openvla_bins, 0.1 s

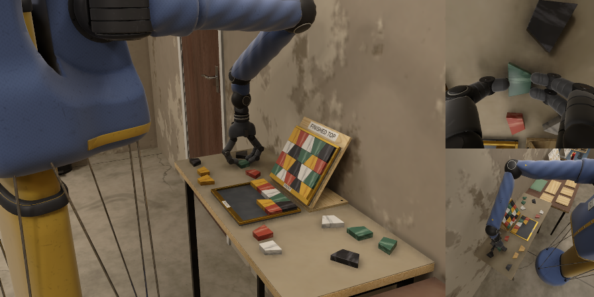R 82 57 1818, 4 94 33, 94 -15 30, 36, tips 0 -30 158, 15 28 159, -15 29 159. Base. Camera 669, -4 -94 -33

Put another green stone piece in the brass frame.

128 125 127 128 128 128 35 128 128 128 128 128 128 128 128 128 128 128 128
